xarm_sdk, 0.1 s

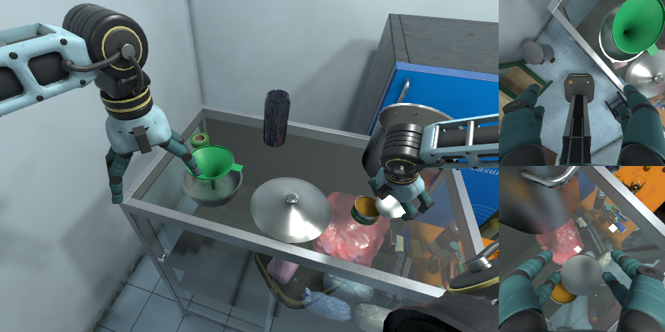R 312 -519 80, 2 -44 -90, -100 -5 1, 82, tips 19 -49 131, 19 49 131, -19 39 132, -19 -40 132. L 474 -35 241, 0 0 -100, 0 -100 0, 112, tips 19 66 131, 19 -66 131, -19 -66 131, -19 66 131. Camera 126 -40 575, 63 -32 -71, -45 -89 0
right.set_servo_cartesian([312.3, -518.8, 80.3, 179.6, -26.2, -86.7])
right.set_gripper_position(622)
right.move_thumb(18.6, -49.0, 131.3)
right.move_index(18.6, 48.9, 131.1)
right.move_middle(-18.6, 39.5, 131.6)
right.move_ring(-18.6, -40.1, 132.0)
left.set_servo_cartesian([473.5, -35.4, 241.3, -179.9, 0.1, 0.0])
left.set_gripper_position(850)
left.move_thumb(18.6, 66.1, 131.0)
left.move_index(18.6, -66.1, 131.0)
left.move_middle(-18.6, -66.1, 131.0)
left.move_ring(-18.6, 66.2, 131.0)

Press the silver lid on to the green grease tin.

right.set_servo_cartesian([338.6, -485.5, 77.7, 180.2, -30.8, -81.6])
right.set_gripper_position(626)
right.move_thumb(18.6, -49.2, 131.3)
right.move_index(18.6, 49.5, 130.9)
right.move_middle(-18.6, 22.9, 129.6)
right.move_ring(-18.6, -23.9, 130.6)
left.set_servo_cartesian([473.1, -35.1, 241.4, -180.0, 0.1, 0.0])
